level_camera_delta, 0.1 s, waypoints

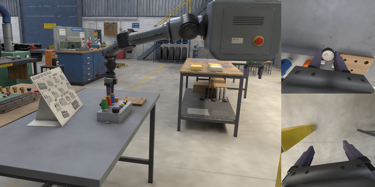R 799 280 1749, 0 100 0, -100 0 5, 94. L -198 403 1638, 0 100 1, 26 0 97, 38. Base. Camera 485, 0 23 97, 100 -2 0

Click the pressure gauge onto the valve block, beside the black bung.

R500499500 L505477495499481499489 B500500500
